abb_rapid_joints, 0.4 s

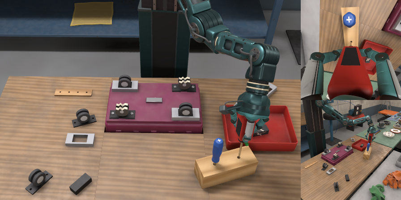R joints -37 49 61 -27 -80 -139, 580 315 208, 0 0 -100, -99 12 0, 34, tips 0 -30 151, 25 15 151, -15 9 150. Torso joints 803. Base. Camera 1345 132 1096, -69 -10 -72, -13 99 -1
MoveAbsJ [-36.8,48.9,61.5,-26.7,-80.3,-138.8], vmax, fine, tool0;
g_MoveTo 34.4;
Set_thumb [0.0,-29.7,150.6];
Set_index [25.4,14.7,150.6];
Set_middle [-15.1,8.7,150.2];
Set_torso [803.3];
Set_base [0.0,0.0,0.0];

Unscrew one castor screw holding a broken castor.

MoveAbsJ [-33.7,52.8,66.0,-24.7,-86.9,-145.1], vmax, fine, tool0;
g_MoveTo 31.7;
Set_thumb [0.0,12.9,122.4];
Set_index [-23.0,-13.0,105.3];
Set_middle [28.2,-16.2,102.3];
Set_base [-0.3,0.0,0.0];
